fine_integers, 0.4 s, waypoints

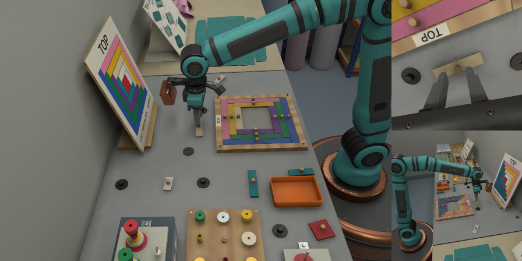R 702 45 51, 0 -1 -100, 11 99 -1, 30. Camera 638 907 767, 7 -74 -67, -100 -3 -6
70202,4532,5058,1795,31362,-108,3020

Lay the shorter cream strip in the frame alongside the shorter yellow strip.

70236,4630,2234,1774,31353,-110,3020
